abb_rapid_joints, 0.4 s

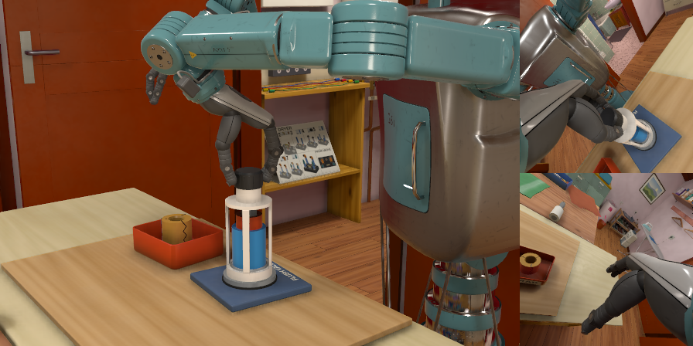R joints 96 44 -63 116 62 -98 63, 526 -182 260, 0 0 -100, 100 0 0, 96, tips 15 -12 123, 21 106 124, 4 106 125. L joints 110 27 -100 72 131 -110 -123, 473 177 192, 0 0 -100, 99 13 0, 38, tips 18 -19 125, 19 -73 126, 3 -72 125. Torso joints 252. Base. Camera 670 1128 447, -21 -94 -25, -98 22 -1
T_ROB_R: MoveAbsJ [95.7,44.0,-63.4,115.6,62.3,-97.9,62.6], vmax, fine, tool0;
T_ROB_R: g_MoveTo 96.0;
T_ROB_R: Set_thumb [15.0,-12.0,123.1];
T_ROB_R: Set_index [21.2,105.6,124.3];
T_ROB_R: Set_middle [4.0,106.3,125.3];
T_ROB_L: MoveAbsJ [110.1,26.6,-100.2,72.2,130.5,-109.6,-123.2], vmax, fine, tool0;
T_ROB_L: g_MoveTo 38.2;
T_ROB_L: Set_thumb [18.3,-19.2,124.6];
T_ROB_L: Set_index [19.3,-73.0,126.0];
T_ROB_L: Set_middle [3.1,-71.8,125.3];
Set_torso [252.1];
Set_base [0.0,0.0,0.0];

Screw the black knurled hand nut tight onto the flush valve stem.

T_ROB_L: MoveAbsJ [113.8,27.3,-99.6,71.5,134.4,-111.2,-118.9], vmax, fine, tool0;
T_ROB_L: g_MoveTo 68.9;
T_ROB_L: Set_thumb [15.9,-3.6,124.6];
T_ROB_L: Set_index [20.3,-89.4,125.0];
T_ROB_L: Set_middle [4.1,-89.7,125.4];
Set_base [-0.1,0.0,0.0];
